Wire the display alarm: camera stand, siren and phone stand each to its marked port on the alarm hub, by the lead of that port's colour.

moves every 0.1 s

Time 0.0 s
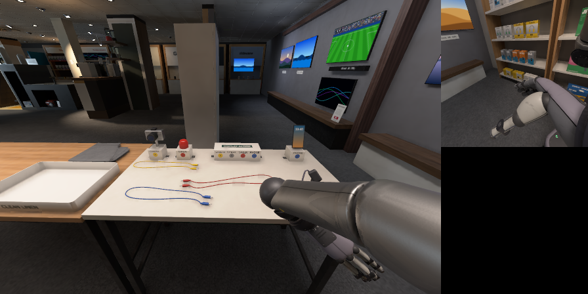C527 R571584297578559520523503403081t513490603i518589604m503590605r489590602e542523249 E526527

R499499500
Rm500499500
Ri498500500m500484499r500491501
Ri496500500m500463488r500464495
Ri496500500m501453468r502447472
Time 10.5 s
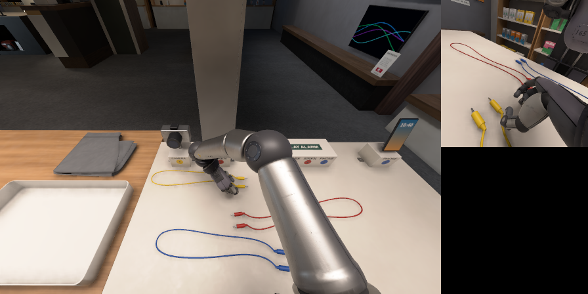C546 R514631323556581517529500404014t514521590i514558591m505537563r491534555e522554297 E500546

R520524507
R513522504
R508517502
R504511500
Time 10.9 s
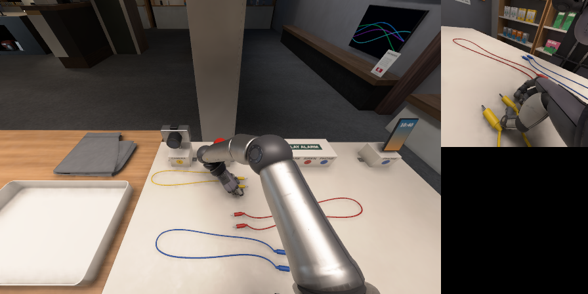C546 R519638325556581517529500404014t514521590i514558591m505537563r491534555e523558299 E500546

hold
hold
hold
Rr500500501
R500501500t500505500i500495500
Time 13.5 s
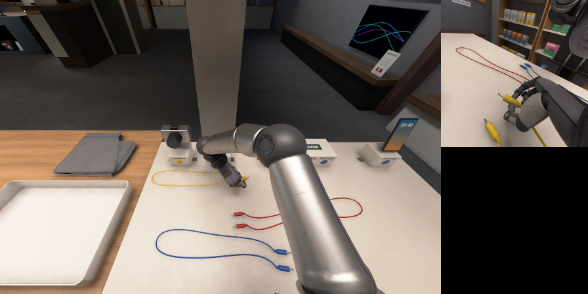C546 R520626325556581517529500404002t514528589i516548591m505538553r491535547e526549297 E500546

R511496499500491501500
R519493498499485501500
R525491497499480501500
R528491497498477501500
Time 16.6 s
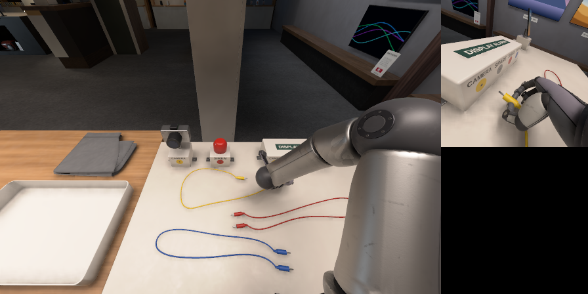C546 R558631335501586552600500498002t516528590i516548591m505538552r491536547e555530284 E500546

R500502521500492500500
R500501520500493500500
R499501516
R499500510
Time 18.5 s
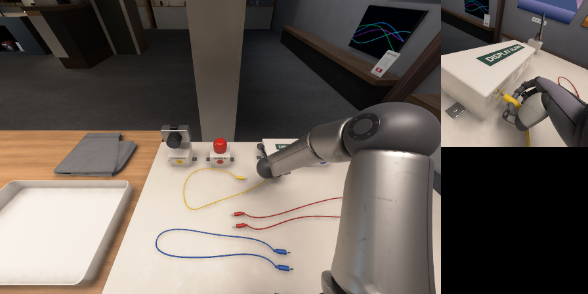C546 R558632346497586551600500506003t516528590i517548592m505538552r491536547e555533287 E500546

R496500511t502516492i502484488
R496499511t503518490i503482486
R497499511t504519489i505480485
Rt504521488i505479483
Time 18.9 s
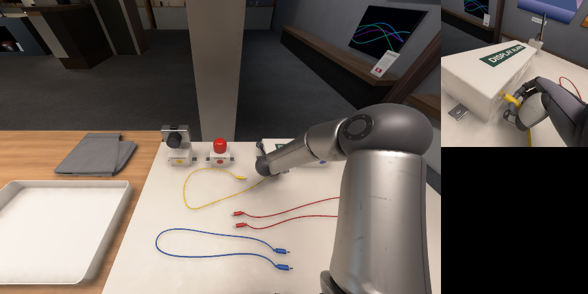C546 R557632348497586551600500505001t515529589i515548591m505538552r491536547e554534288 E500546

hold
R497499507
hold
hold
R498498503
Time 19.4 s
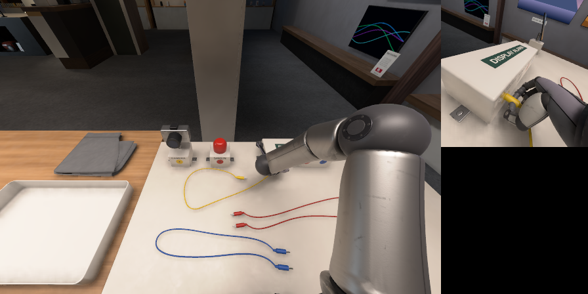C546 R557632348497586551600501505001t515530589i515549591m505538552r491536547e554534288 E500546

R499498500
R500498498
R500498497
hold
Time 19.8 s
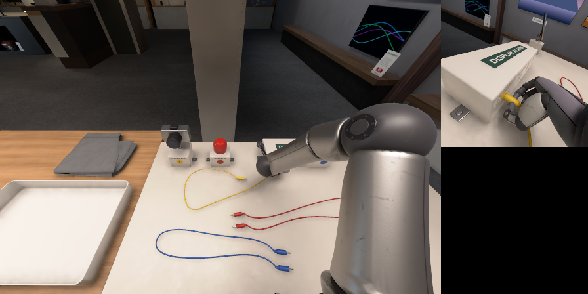C546 R558632347497586551600501506001t516530589i515548592m505538552r491536547e555533287 E500546

R500498498
hold
hold
Rt502511495i503488492
R500498498t499500500i500499500
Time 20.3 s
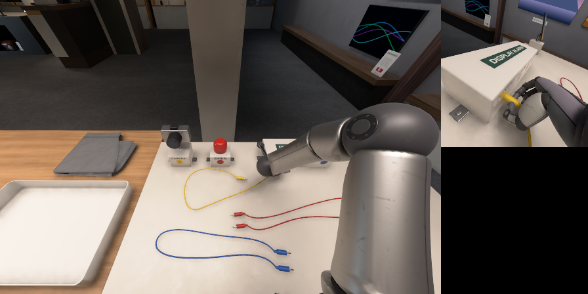C546 R558632347496586551600500506001t516530589i515548591m505538552r491536547e555533286 E500546

Rt500499500i500501500
R499497497t500498500i500502500
R499490492t501497499i500503499
R497481486500502500500t499493501i499508499m500499502r500499502
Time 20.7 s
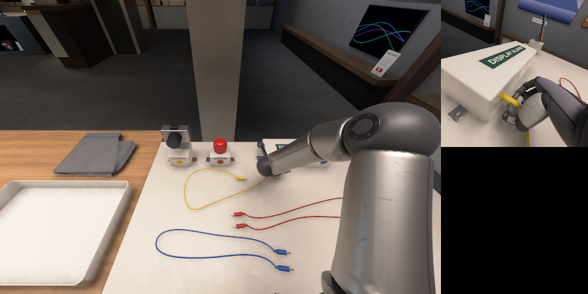C546 R558631346497586551600500506006t516526590i515551592m505538552r491536547e555532286 E500546

R492475482501507499500t499493501m500500505r500498505
R485474481501514499500t499497501m500500505r500498506
R477479483501520499500m500500505r500499505
R471484486501523499500m500500504r500500504
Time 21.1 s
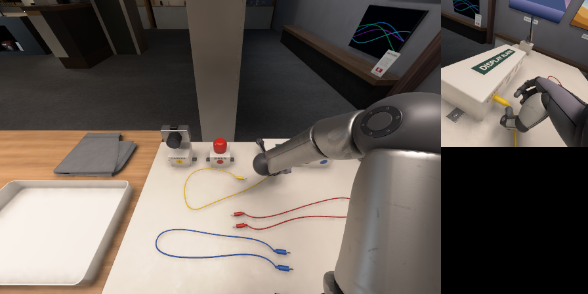C546 R555623341503585552600500494014t515521591i514558591m505537558r491534553e553527283 E500546

R466490488501525499500m500499504
R464494491501525499500
R463497492500526500500
R463499494500526500500m500500501
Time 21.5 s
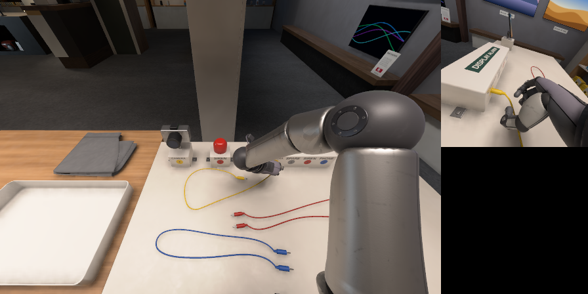C546 R545621338518585550595499468014t515521591i514558591m505536562r491534555e544529286 E500546

R463501494501526500500
R462504494501526499500
R463506494501525499500
R463507494501525499500
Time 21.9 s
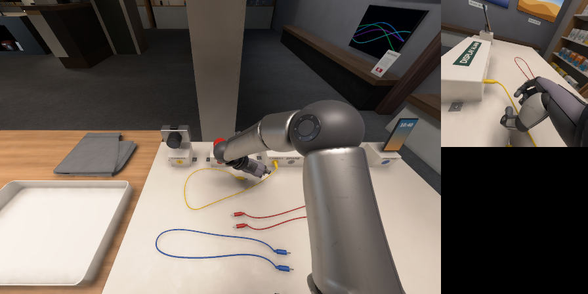C546 R534622336532584544582499443014t515521591i514558591m505536562r491534555e535535291 E500546

R464508495501525500500
R464509495501526500500
R465510495501526500500
R466511495501525499500
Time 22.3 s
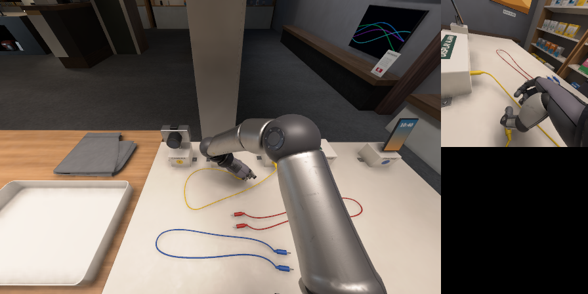C546 R524624335543584534563500422014t515521591i514558591m505536562r491534555e527544295 E500546

R468511495501523499500
R471510496501520500500
R479507497501514500500
R487504498
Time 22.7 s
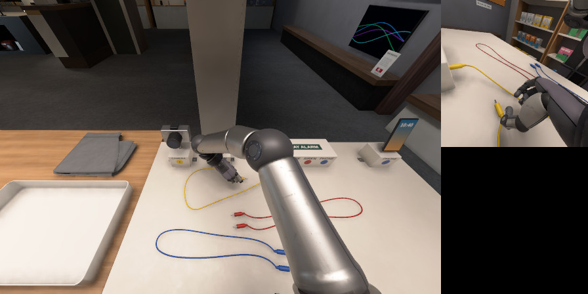C546 R515628333550583524543500410014t515521591i514558591m505536562r491534555e521553297 E500546

hold
R497500499500501500500
R499499499
hold
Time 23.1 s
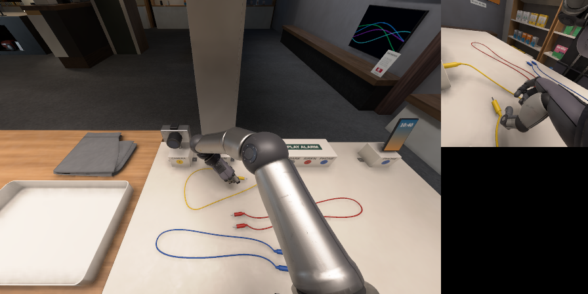C546 R513628333551583523541500409014t515521591i514558591m505536562r491534555e520555297 E500546

R500499499
hold
R501501500
R507507502500501500500
R514515505
R518523506
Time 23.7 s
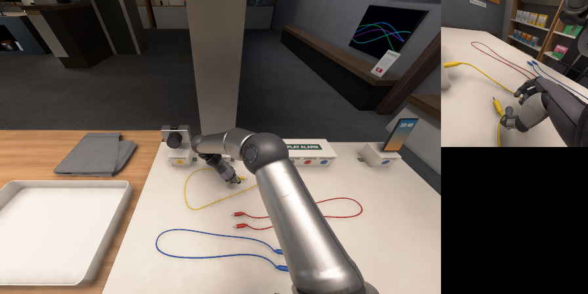C546 R515630334551583522540500408014t515521591i514558591m505536562r491534555e521556298 E500546

R518528507
R514527505
R509522503
R505514501
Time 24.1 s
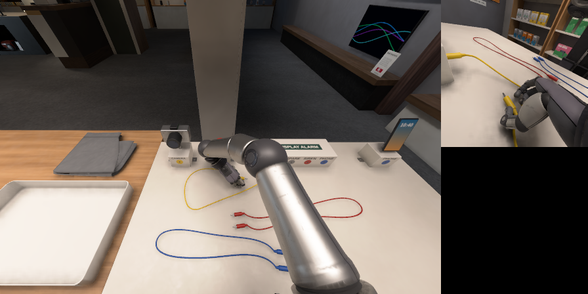C546 R520638335551583522540500408014t515521591i514558591m505536562r491534555e522562299 E500546

R502507500
hold
Rt499499500
R500501500500501500500i500500501
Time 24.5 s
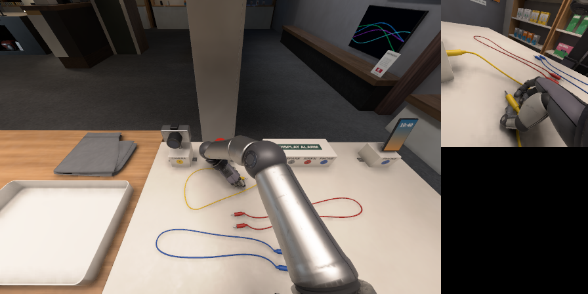C546 R521640336551583522540500408014t515521590i514558591m505536562r491534555e522563299 E500546

hold
Rt499499501
Rt499499501r500499501
hold
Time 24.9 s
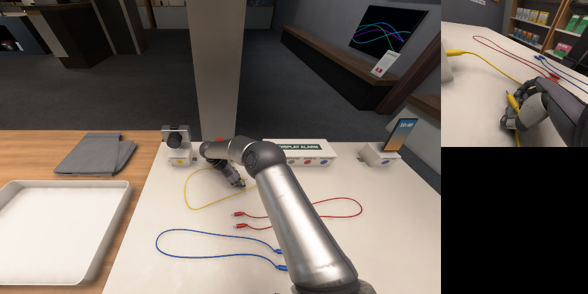C546 R521640336551583522539500408014t515521590i514558591m505536562r491534555e522563299 E500546

Rt499500501i500499501
Rt500504500i500495500
R501501500r500500499
Rt500504500i501495500
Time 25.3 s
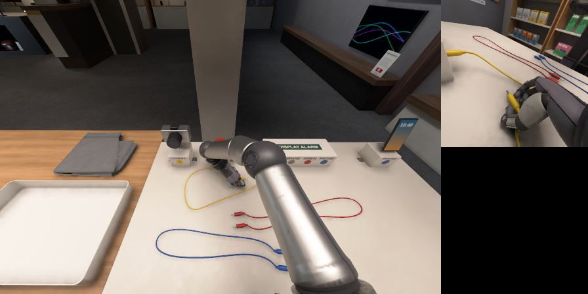C546 R521640336551583522539500408010t515523590i515554591m505536562r491533556e522563299 E500546

R501501499i501495500
Rt500502500
Rt500503498i501496498m500500499
Rt501513494i502488493m500500498r500501498
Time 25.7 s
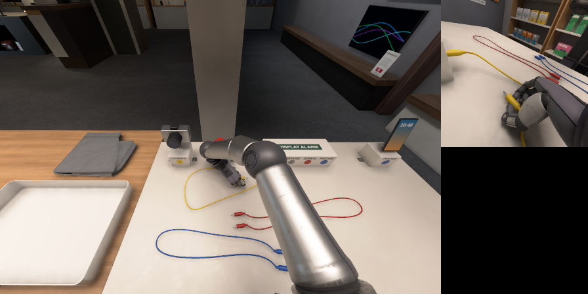C546 R521640336551583522539500408006t515525590i516551591m505536562r491533555e522563299 E500546

R500500499t502520489i504482487m500500497r500500497
R500496499t502520488i504483487m500500497
R500489499t502522488i504481487m500500497r500500498
R500479495t502519490i504483489r500500498
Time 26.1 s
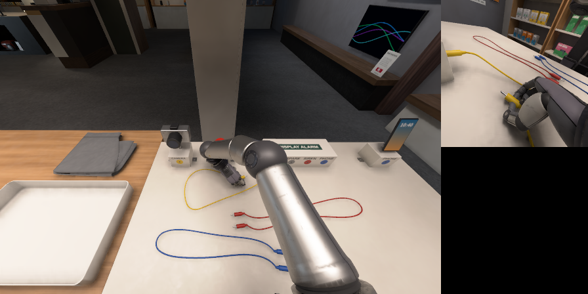C546 R521639336551583522539500408001t515529588i516548590m505537558r491534552e523562299 E500546

R499470490t502514494i503486492m500500497r500500498
R499467484t502509496i502489494r500500498e505464492
R500468481t502508497i502491495m500500498r500501498
R500476483m500500498r500501498
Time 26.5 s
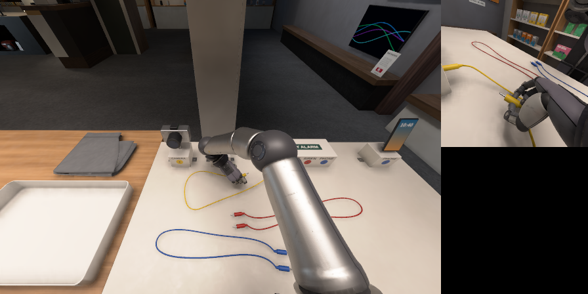C546 R521630332551583522540500408001t514529589i517548591m505537555r491534550e524553297 E500546

R500485488m500500498r500501498
hold
hold
Rt503509496m500501499r500501499
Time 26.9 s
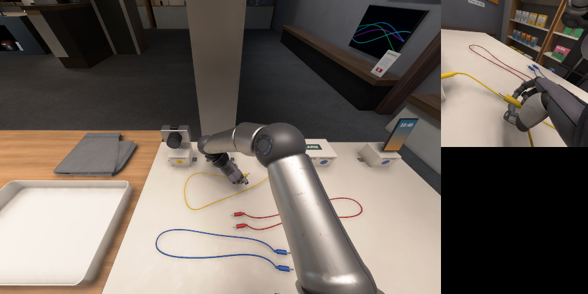C546 R521627329551583522539500408002t514529589i517548591m505537554r491535548e525548296 E500546

hold
hold
hold
B499500500
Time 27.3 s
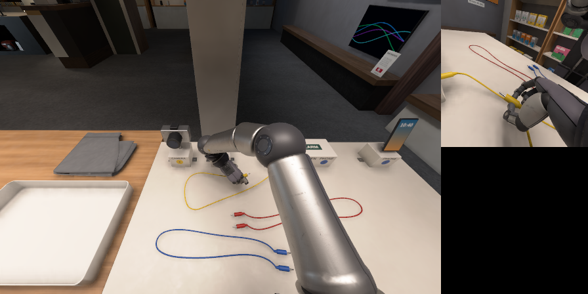C546 R521627329551583522539500408002t515528589i517548591m505538553r491536547e525548296 E500546

B491504500
B477511500
B463518499
B453522499
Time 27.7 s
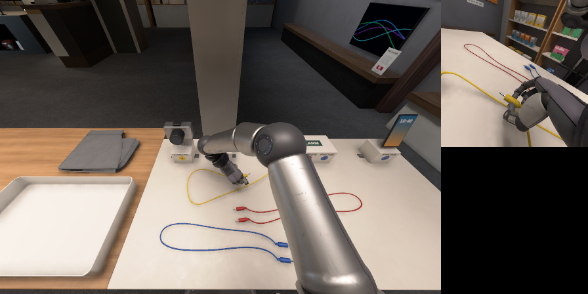C547 R520627328551583521539500408002t515528589i517548591m505538553r491536547e524548294 E500546

B449524500
B450524500
B457521499
B468515499
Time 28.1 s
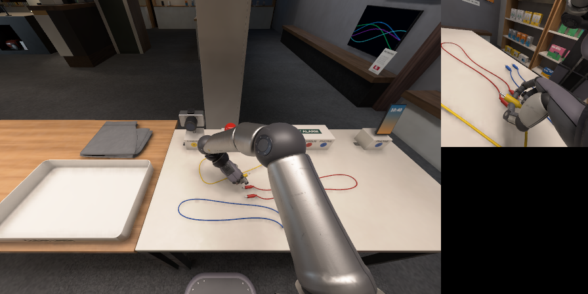C546 R521626330552583522539500408002t515528589i517548591m505538553r491536547e526549297 E500546

B483508500
B496507500
B501516500
B501532500
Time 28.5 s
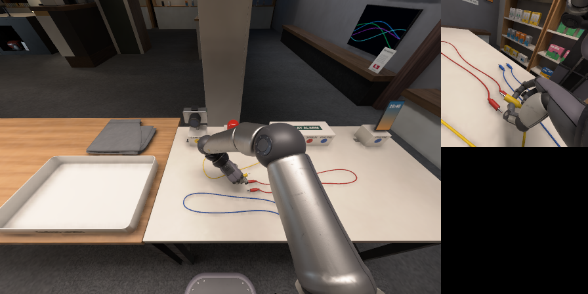C546 R520627329551583522539500408002t515528589i517548591m505538553r491536547e523548296 E500546

B500546500
B499555500
B499556501
B499551501
